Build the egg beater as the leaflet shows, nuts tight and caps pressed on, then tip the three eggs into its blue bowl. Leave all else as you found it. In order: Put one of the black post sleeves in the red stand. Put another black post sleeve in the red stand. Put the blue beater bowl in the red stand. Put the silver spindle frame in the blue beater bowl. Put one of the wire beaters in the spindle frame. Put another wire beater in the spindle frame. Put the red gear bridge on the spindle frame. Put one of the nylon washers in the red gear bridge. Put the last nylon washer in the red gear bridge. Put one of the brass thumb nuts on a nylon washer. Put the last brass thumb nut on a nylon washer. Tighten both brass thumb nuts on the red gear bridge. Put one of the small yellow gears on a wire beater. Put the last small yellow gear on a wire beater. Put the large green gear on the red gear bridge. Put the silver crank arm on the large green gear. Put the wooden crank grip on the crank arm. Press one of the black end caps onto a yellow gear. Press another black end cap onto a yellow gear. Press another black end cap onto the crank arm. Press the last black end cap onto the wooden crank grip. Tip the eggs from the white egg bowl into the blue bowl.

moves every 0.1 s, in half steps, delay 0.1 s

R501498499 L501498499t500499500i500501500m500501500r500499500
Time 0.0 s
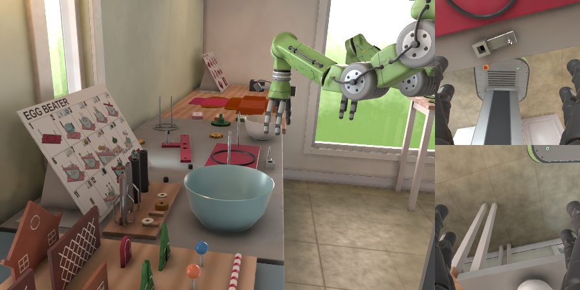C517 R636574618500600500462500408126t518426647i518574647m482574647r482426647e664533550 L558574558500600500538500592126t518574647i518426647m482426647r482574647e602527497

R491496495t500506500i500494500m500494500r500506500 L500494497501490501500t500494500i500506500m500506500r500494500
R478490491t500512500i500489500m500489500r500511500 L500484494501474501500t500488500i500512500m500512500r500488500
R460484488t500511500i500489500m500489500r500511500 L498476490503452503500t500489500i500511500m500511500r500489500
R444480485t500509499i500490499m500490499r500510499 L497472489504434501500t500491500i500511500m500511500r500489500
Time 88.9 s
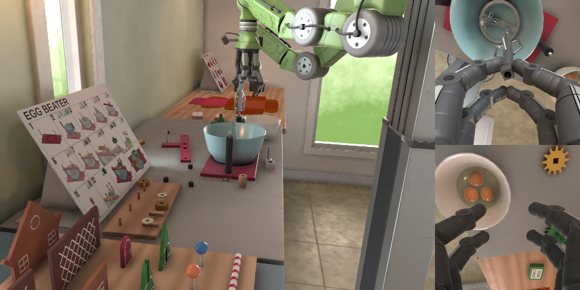C517 R537562637500600500405500532046t519469646i518531646m482531647r482469647e588527586 L530538568501600500476500597007t518511646i518488646m482495645r482504645e569496505

hold
hold
hold
L501498496
hold
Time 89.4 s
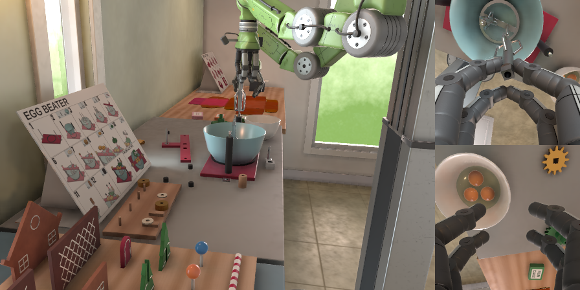C517 R537562637500600500405500532046t519469646i518531646m482531647r482469647e588527586 L530538568501600500476500597007t518511646i518488646m482495645r482504645e569496505

hold
hold
L496500496
L488504492501498501500
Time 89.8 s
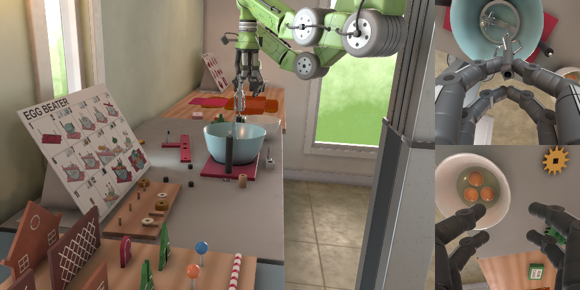C517 R537562637500600500405500532046t519469646i518531646m482531647r482469647e588527586 L530538568501600500476500597007t518511646i518488646m482495645r482504645e569496505

L485506492501496501500
L488506492500496500500
L494506495
L500508497
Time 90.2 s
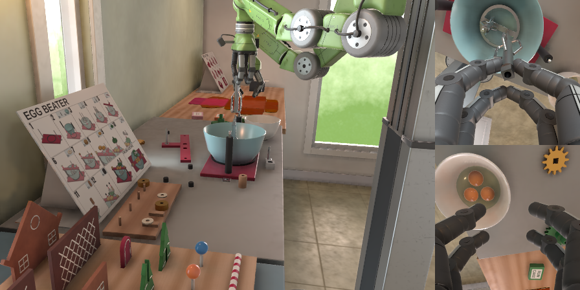C517 R537562637500600500405500532046t519469646i518531646m482531647r482469647e588527586 L527539567501600500473500596007t518511646i518488646m482495645r482504645e568497505

L501508499
L503508497
L503508497
L503508497
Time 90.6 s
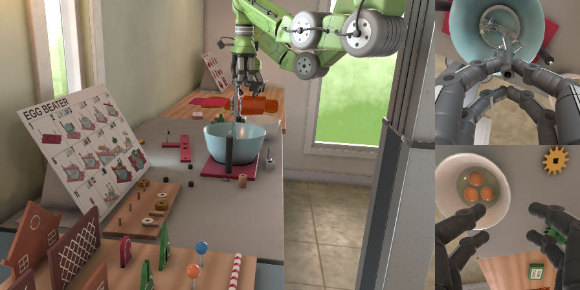C517 R537562637500600500405500532046t519469646i518531646m482531647r482469647e588527586 L526541567500600500474500596007t518511646i518488646m482495645r482504645e568498505

hold
hold
hold
L501512499
L501526499
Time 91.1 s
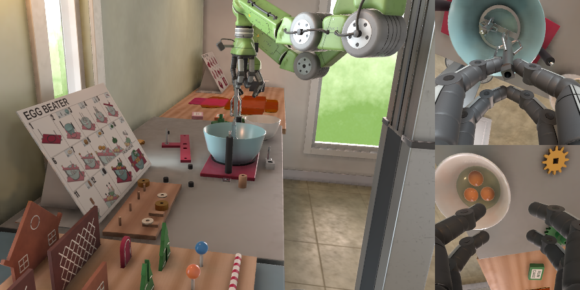C517 R537562637500600500405500532046t519469646i518531646m482531647r482469647e588527586 L526542567500600500474500596007t518511646i518488646m482495645r482504645e568499505

L503540497
L500552497
L500568497
L501574499500500500500
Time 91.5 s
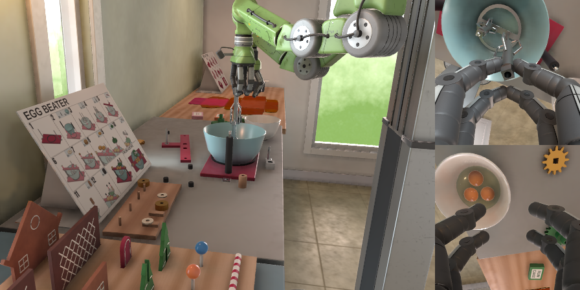C517 R537562637500600500405500532046t519469646i518531646m482531647r482469647e588527586 L526550567501600500474500596007t518511646i518488646m482495645r482504645e568503504

L503574497
L503570497
L503560497
L503548497
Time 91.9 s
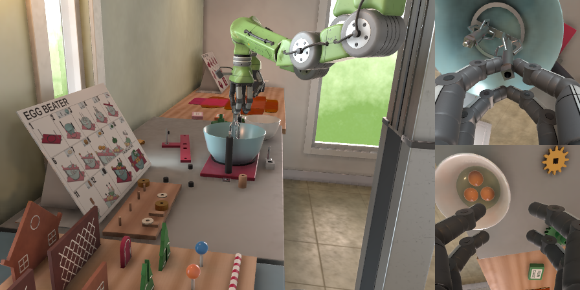C517 R537562637500600500405500532046t519469646i518531646m482531647r482469647e588527586 L526566567501600499474501596007t518511646i518488646m482495645r482504645e569511503

L501534499
L500522497
hold
hold
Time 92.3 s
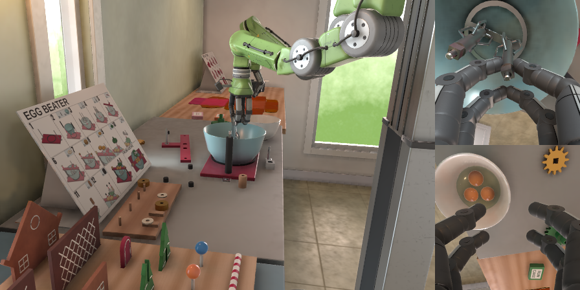C517 R537562637500600500405500532046t519469646i518531646m482531647r482469647e588527586 L526574567501600500474501596007t518511646i518488646m482495645r482504645e569514503

L503498497
hold
Lt501479489i499531483m500529482r500471481
L501500499t500493497i500511496m500511495r500489495
Lt500501500i500499500m500499500r500501500
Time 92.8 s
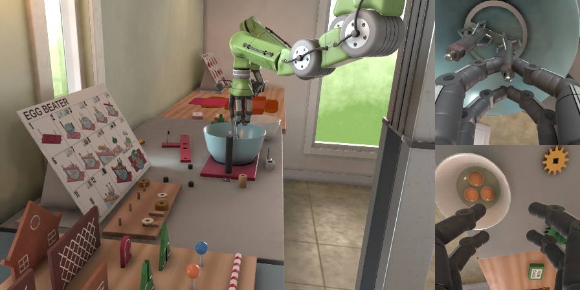C517 R537562637500600500405500532046t519469646i518531646m482531647r482469647e588527586 L526575567501600500474500596007t518511646i518488646m482495645r482504645e569514503

hold
L503498497t500501500i500499500m500499500r500501500
L503484497t500502500i500499500m500499500r500501500
L501466499t500506500i500495500m500493500r500506500
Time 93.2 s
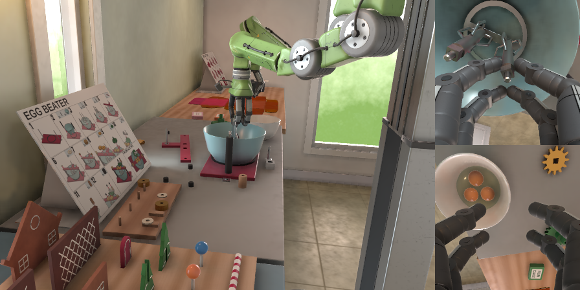C517 R537562637500600500405500532046t519469646i518531646m482531647r482469647e588527586 L526575567501600500474500596012t518514646i518486646m482493646r482507646e569514503

L500454497t500512500i500488500m500485500r500516500
L500452494t500509500i500491500
L493462475t500504500i500495500
L482472451m500495500r500505500
